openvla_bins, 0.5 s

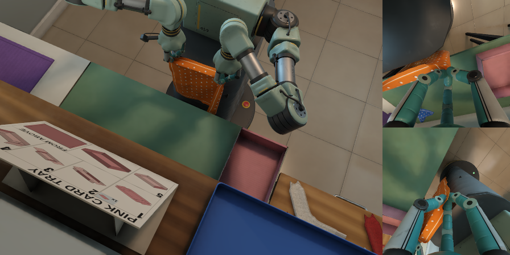R -69 -255 1177, -3 39 92, 43 -83 36, 0, tips 0 -7 147, 9 2 148, 0 4 145. L 115 -174 1148, -3 39 92, 96 26 -8, 0, tips 0 9 145, -1 -4 145, -10 -1 144. Base. Camera 1191, 3 -39 -92

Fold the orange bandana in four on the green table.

126 138 147 128 128 128 65 128 128 128 128 128 128 128 128 128 126 139 147 128 128 129 50 128 128 128 128 128 128 128 128 128 128 128 128
